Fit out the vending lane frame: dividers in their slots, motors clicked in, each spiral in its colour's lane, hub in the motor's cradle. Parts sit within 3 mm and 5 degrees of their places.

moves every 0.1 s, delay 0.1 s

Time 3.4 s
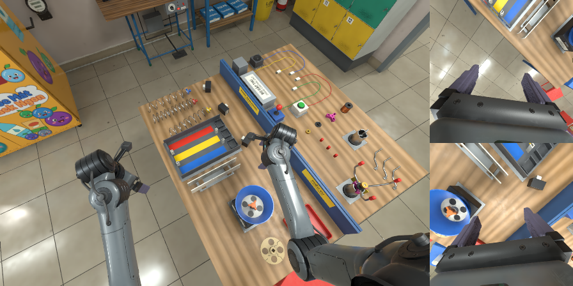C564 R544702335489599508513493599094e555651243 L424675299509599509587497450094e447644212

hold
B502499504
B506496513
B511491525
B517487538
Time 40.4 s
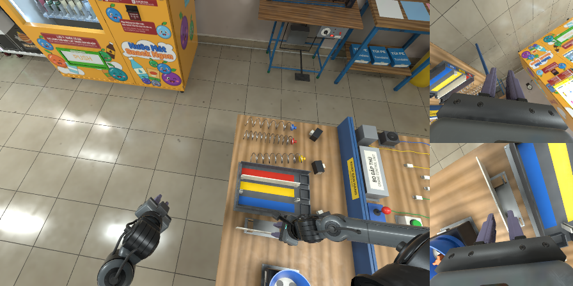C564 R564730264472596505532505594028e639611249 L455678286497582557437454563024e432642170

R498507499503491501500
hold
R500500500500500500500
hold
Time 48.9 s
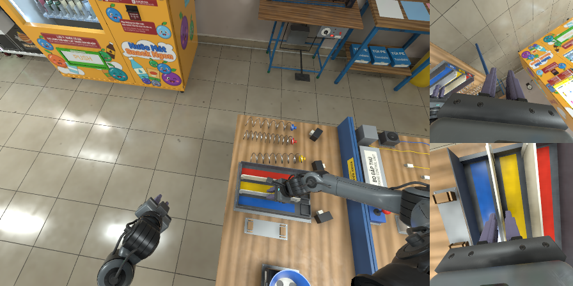C564 R566743306469595506516499599020e626620269 L455678286497582557437454563024e432642170

hold
hold
hold
R502483500
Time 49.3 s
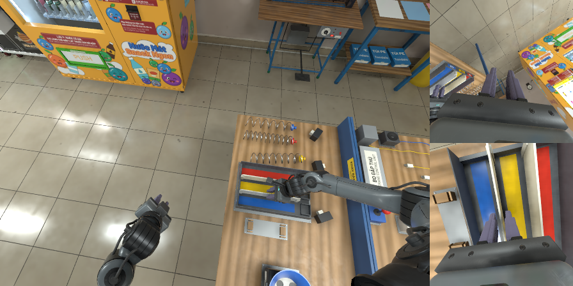C564 R566743306469595506516499599020e626620269 L455678286497582557437454563024e432642170

R503464499
R504451501
R501445500500500500500
R500442500
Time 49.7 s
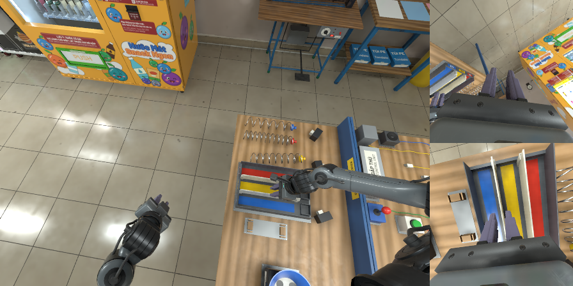C564 R567727305469595506516499599020e633610271 L455678286497582557437454563024e432642170

R500442500
R499442500
R499444500
R500453500
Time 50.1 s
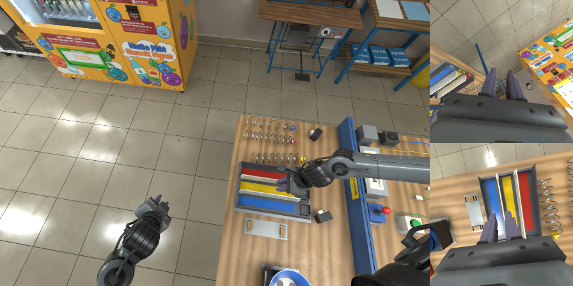C564 R567701305469595506516499599020e641588279 L455678286497582557437454563024e432642170

R500464500
R500481499
R499494500
hold
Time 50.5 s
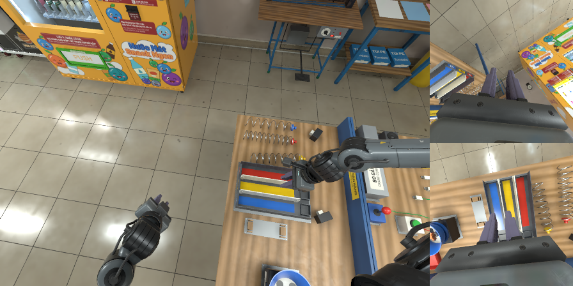C564 R567688305469595506516499599020e641571285 L455678286497582557437454563024e432642170

hold
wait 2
R500501500 L500502500
R501506500e500506500 L500506500e501506500
R500512500e500512500 L500512500e502514500
